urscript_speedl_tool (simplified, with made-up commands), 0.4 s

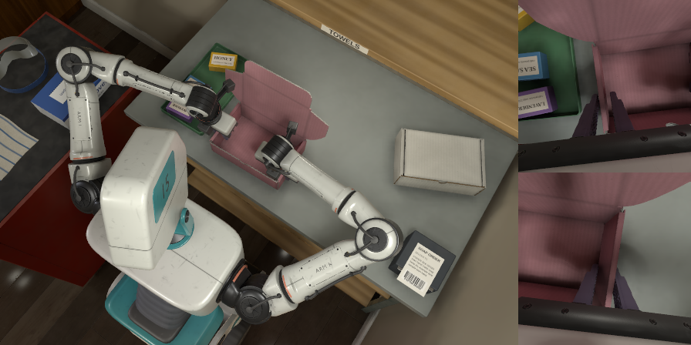R 69 1183 470, 10 98 18, 84 1 -54, 28. L -109 1160 587, 11 98 18, 85 0 -53, 24. Base. Camera 1204, 0 93 37, 100 0 0

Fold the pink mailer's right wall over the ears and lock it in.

right: speedl(in_tool([0.000, 0.021, -0.001, 0.00, -0.01, 0.01]), a=5)
right: rq_move(214)
left: speedl(in_tool([0.063, 0.104, -0.113, -0.32, -0.13, -0.03]), a=5)
left: rq_move(213)
set_base([0.000, 0.000, 0.000])
